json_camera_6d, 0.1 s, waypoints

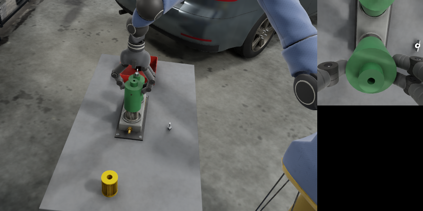R -100 -73 1169, -11 75 65, 99 11 4, 63, tips 0 -43 171, 15 43 172, -15 42 172. Base. Camera 928, 10 -75 -65
{"arm": {"position": [-0.100, -0.073, 1.169], "rotation": [0.044, -0.652, 0.757, 0.993, 0.112, 0.038], "gripper": 0.063, "thumb": [0.000, -0.043, 0.171], "index": [0.015, 0.043, 0.172], "middle": [-0.015, 0.042, 0.172]}, "base": [0.000, 0.000, 0.000]}

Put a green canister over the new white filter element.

{"arm": {"position": [-0.106, -0.031, 1.206], "rotation": [0.043, -0.651, 0.758, 0.993, 0.112, 0.040], "gripper": 0.049, "thumb": [0.000, -0.029, 0.167], "index": [0.015, 0.031, 0.170], "middle": [-0.015, 0.031, 0.169]}, "base": [0.000, 0.000, 0.001]}
